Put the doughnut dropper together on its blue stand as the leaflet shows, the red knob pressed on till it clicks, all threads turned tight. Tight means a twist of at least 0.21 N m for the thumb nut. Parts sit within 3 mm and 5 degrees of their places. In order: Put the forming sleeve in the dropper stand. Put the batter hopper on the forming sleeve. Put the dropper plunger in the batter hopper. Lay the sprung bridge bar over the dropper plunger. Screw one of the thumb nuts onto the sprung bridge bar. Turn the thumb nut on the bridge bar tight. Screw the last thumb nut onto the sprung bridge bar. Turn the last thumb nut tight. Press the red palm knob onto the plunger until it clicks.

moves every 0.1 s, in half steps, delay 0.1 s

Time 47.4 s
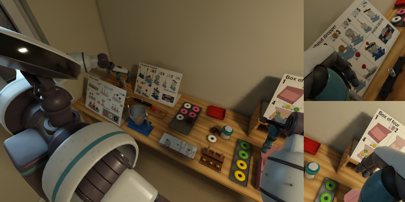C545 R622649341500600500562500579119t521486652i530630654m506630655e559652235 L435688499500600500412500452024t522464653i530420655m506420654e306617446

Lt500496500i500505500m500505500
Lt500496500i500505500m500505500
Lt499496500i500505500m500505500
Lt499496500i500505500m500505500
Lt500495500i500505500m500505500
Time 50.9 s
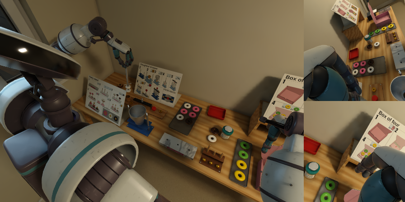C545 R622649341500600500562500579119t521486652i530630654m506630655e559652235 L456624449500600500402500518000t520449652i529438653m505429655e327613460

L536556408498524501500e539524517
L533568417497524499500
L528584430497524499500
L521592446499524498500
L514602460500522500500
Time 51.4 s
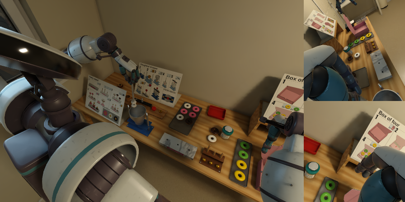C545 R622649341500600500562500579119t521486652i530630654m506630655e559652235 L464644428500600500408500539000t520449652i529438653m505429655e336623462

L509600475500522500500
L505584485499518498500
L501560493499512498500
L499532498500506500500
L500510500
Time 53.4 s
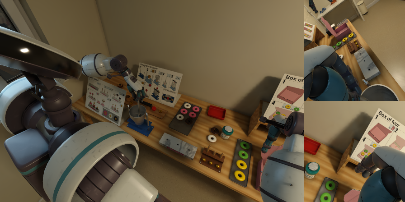C545 R622649341500600500562500579119t521486652i530630654m506630655e559652235 L468668427500600500414500552000t520449652i529439652m505429655e338633461

L499510498
L500498500t504482493
hold
hold
hold
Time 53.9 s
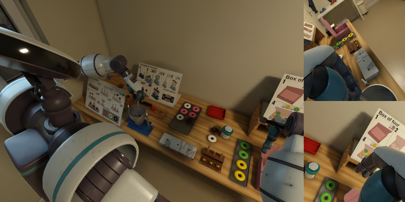C545 R622649341500600500562500579119t521486652i530630654m506630655e559652235 L468668427500600500414500552000t519448651i529440652m505429655e338633461

hold
hold
L500496500
L500494500
hold
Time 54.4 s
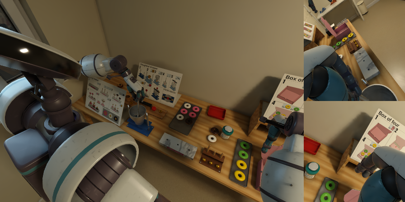C545 R622649341500600500562500579119t521486652i530630654m506630655e559652235 L468668427500600500414500552000t519447651i529441651m505429656e338633461

hold
hold
L495498498501500497500
L490498496503500492500
L488498496503500492500
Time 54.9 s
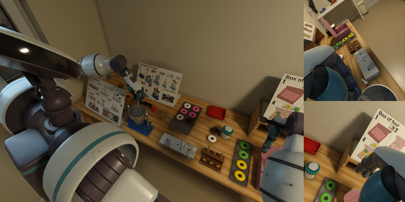C545 R622649341500600500562500579119t521486652i530630654m506630655e559652235 L468667427502600501414501552000t517446651i529441651m505429655e336633460

L488498496503500492500m501511495
L490498496503500492500
L490498496503500492500
L490498496503500492500
L490498496503500492500
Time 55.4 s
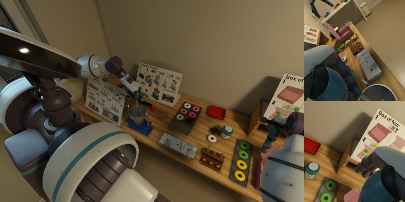C545 R622649341500600500562500579119t521486652i530630654m506630655e559652235 L465667426509600504415505552000t517446650i529441651m505431655e329631458

L493500499502500495500
Lt507485494i500507497
hold
hold
hold
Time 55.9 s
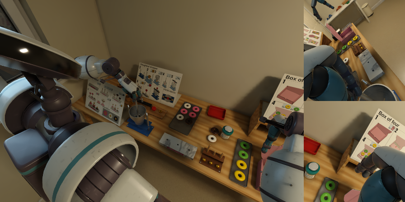C545 R622649341500600500562500579119t521486652i530630654m506630655e559652235 L464667426512599506415507552000t516444650i530441652m506434654e327630457

L503500503
L504504505
L501508504
L501510502
L500512500
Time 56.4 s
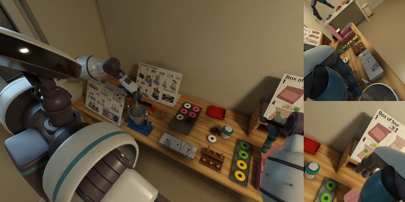C545 R622649341500600500562500579119t521486652i530630654m506630655e559652235 L465668427512599506415507552000t516444650i530441652m506433654e327631457

L500496500
hold
hold
hold
hold
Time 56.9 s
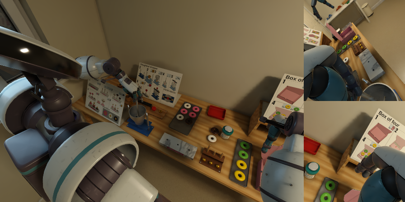C545 R622649341500600500562500579119t521486652i530630654m506630655e559652235 L465668427512599505415507552000t516444650i530440652m506434654e327631457

hold
hold
hold
L502498499
hold
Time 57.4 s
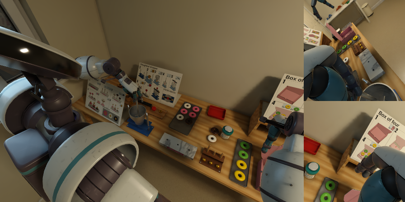C545 R622649341500600500562500579119t521486652i530630654m506630655e559652235 L465668427512599506415507552000t516444650i530440652m506434654e328631457

L500498500
hold
hold
L502500506
L504500511
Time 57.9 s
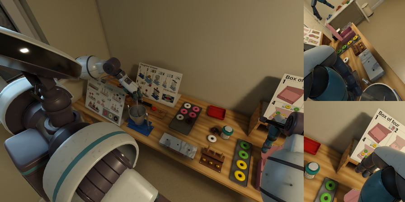C545 R622649341500600500562500579119t521486652i530630654m506630655e559652235 L465668427512599506415507552000t516444650i530440652m506434654e328631457

L505500513
L504500511
L503500507
hold
hold
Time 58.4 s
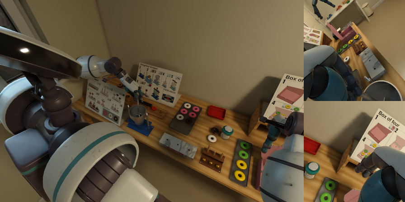C545 R622649341500600500562500579119t521486652i530630654m506630655e559652235 L466668429512599505415507552000t516444650i530440652m506434654e328631457

hold
L500500500
L498504501
L497508499
L499510498
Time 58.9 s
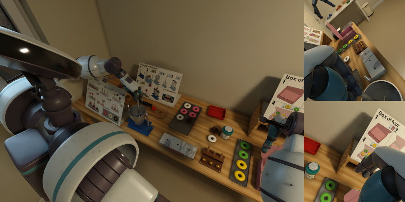C545 R622649341500600500562500579119t521486652i530630654m506630655e559652235 L466669429512599506415507552000t516444650i530440652m506434654e328631457

L499510498
L499510498
L497510497
L497510497
L496508495
